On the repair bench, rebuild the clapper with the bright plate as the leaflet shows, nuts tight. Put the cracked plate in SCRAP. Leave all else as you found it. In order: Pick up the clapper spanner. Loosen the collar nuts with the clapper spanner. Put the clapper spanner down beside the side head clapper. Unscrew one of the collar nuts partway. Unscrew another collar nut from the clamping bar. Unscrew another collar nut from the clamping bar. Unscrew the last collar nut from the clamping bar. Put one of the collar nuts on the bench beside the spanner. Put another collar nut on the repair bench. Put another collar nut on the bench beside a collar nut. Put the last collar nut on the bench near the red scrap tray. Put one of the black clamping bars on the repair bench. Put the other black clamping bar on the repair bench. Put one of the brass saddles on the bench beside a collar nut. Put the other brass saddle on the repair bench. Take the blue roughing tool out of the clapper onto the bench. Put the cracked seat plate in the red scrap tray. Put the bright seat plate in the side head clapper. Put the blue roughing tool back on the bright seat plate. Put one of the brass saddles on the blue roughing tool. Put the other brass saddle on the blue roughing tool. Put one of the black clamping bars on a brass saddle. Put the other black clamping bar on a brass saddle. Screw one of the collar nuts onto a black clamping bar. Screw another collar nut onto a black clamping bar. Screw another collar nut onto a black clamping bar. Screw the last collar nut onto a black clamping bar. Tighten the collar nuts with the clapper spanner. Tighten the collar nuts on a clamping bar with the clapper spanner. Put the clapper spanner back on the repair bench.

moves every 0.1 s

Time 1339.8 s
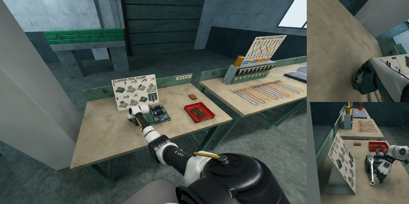C540 R459675386505597524402500520008t515531625i515564626m506544574r490540566l478539560e510616300

Rt500501499i500498499
Rt500507498i501493497m500500499l501500499
Rt501513496i502488496m500500497r500500497l501500497
Rt501517495i502484495
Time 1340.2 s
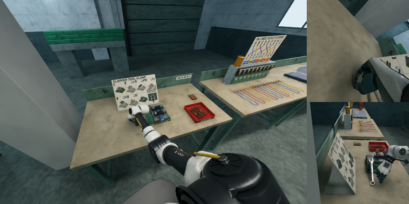C540 R459675386505597524402500520006t515532624i515561625m506544573r490540564l479539558e510616300

R499496498m500500497r500500497
R499492498t501516495i503484495m500500497r500500497l501500498
R500483498m500500497l501501498
R502474499500499501500m500500497r500500497l500501498
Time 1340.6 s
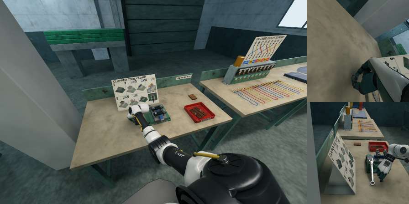C540 R460671386505597524402500520005t515532624i516561626m506544569r490540561l479540555e511617299

R506462499500497500500i502484494m500500497r500501497l500500498
R510454498500495500500
R515449498500493500500m500500497r500501497l500501498
R518448498500492500500
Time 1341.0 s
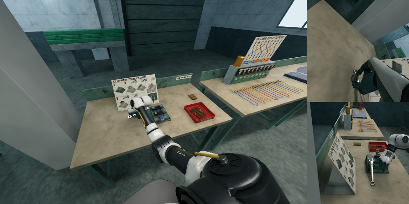C540 R464654386503597524401500513005t515532624i515561626m507544566r490541558l478541553e514618301

R521448499500491500500m500500497r500501498l500501498
R523451498500489500500
R529453498499487500500
R534459498499484500500m500501499r500502499
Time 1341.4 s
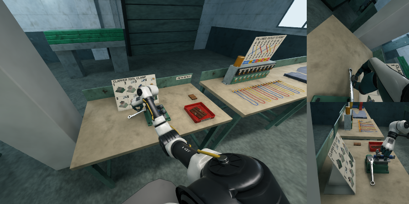C540 R474636386499597525400500498005t515532624i515561625m507544563r490542556l478541551e522615307

R542472498499481500500
R548487497500478500500
R552502497499477500500
R551510497499477500500
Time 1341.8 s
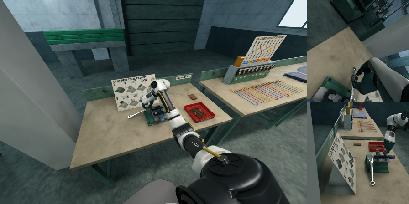C540 R492632385493597523405500469006t515532624i515561625m507545563r490543556l478541551e539611313

R546513497499479500500
R538511497500482500500
R525508498500489500500
R512506498500494500500
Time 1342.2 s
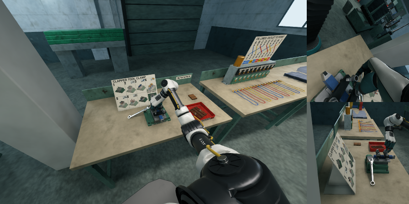C540 R505637385488597522413500450006t515532624i515561625m507545563r490543556l478541551e549607315

R503504498
hold
hold
hold
R500499499
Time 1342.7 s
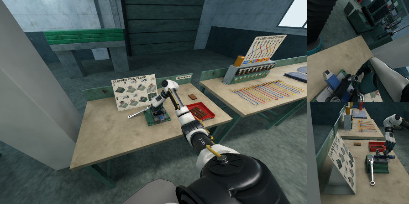C540 R505638385488597521414500449006t515532624i515561625m507545563r490543556l478541551e549607315

R499501499
R498504499
R498506499
R499507499
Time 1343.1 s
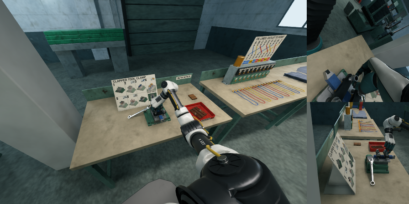C540 R505641385488597521414500449006t515532624i515561625m507545563r490543556l478541551e549607315

R500506499
R500505499
R500503498
hold
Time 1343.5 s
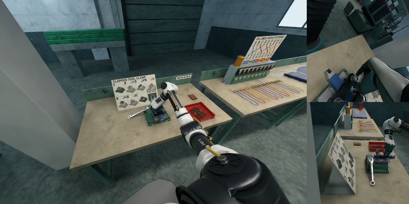C540 R505643385488597521414500449006t515532624i515561625m507545563r490543556l478541551e548608315

hold
hold
R499499499500522499500
R498500499499544499500
R498499498498558499500
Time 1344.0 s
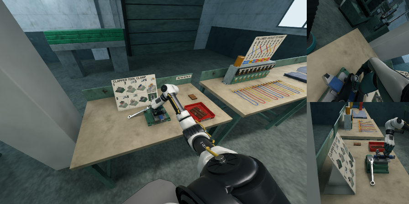C540 R505643385495597523404501473006t515532624i515561625m507545563r490543556l478541551e553612310

R497499499496559500500
R497499500494558502500
R497499501493558504500
R498499501493558506500
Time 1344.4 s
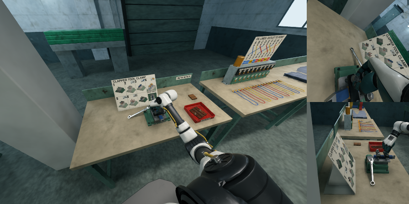C540 R505643385508599513413500549006t513532624i515561625m507545563r490543556l478541551e552620300

R499499501493558508500
R500499500493558510500t505517495i503486495
R500499500495557512500
R500500499498558513500
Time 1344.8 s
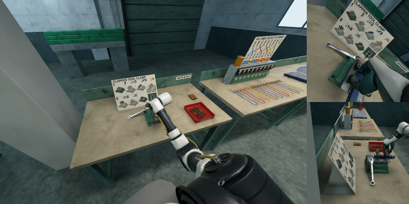C540 R505643386499600500472500596006t513532624i517560625m507545563r490543556l478541551e542626295

R500500498500558513500
R499500497502558511500
R498500497504557509500
R497500497505558507500t507517495i501486495
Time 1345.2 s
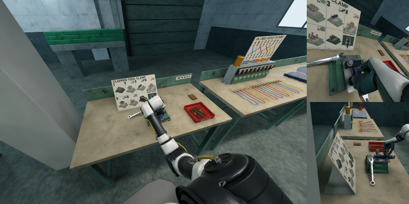C540 R506643385486599506538500592006t513532624i517561625m507545563r490543556l478541551e528628291

R496500497505559505500
R495500498504557502500
R495499499503557501500
R495499500503557501500
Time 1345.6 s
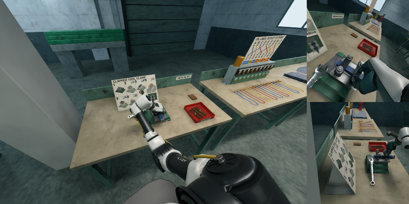C540 R505643385493597522595500531005t514533624i516562625m507545563r490543556l478541551e513621295

R495499500503552502500
R497499500503534501500
hold
hold
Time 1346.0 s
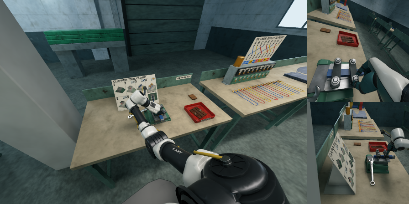C540 R505644385504596527598501482005t514534624i515562626m507545563r490543556l478541551e506612303

hold
R500498500498497500500t503508498i501492498
R501497500497490499500t499500500i500500501
R502497501498473499500t500498500i500502500
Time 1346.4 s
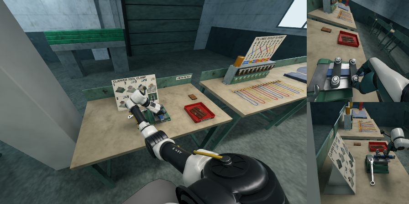C540 R505643385503597524599500487006t514533624i515563626m507545563r490543556l478541551e507612303

R503498500499456499500t500496500i500504500
R503498498499446500500t501493500i500505499m500500502r500499502l500499501
R503497498498442499500t501493500m500498506r500496503l501497503
R502497500497441498500t501496500i500501500m500499506r500499505l501498505
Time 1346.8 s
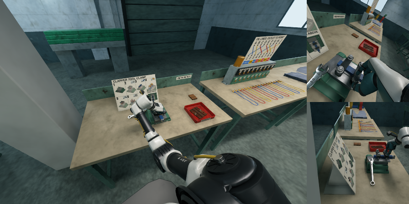C540 R506643385489597519586500550015t515526625i515568625m507545565r490541557l478540552e517624292

R500498502496442496500t500499500m500500506r500499504
R498498502496443493500t500501500m500500502r499501505l500500502
R498498501496443491500m500500502l500500502
R497498500497443489500m499500502r500500503
